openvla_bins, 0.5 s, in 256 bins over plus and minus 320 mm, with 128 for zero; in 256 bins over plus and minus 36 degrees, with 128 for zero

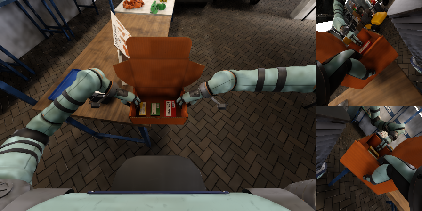R 121 6 511, -14 51 85, -99 -9 -11, 3, tips 12 33 104, 18 48 106, 3 50 104. L -118 4 511, 14 51 85, -99 6 12, 3, tips 13 -33 104, 17 -48 105, 2 -49 104. Base. Head 0 50. Camera 1335, 0 -52 -86

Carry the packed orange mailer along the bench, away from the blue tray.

129 128 128 128 128 128 0 128 128 128 128 128 128 128 128 128 129 128 128 128 128 128 0 128 128 128 128 128 128 128 128 128 131 73 155 128 128
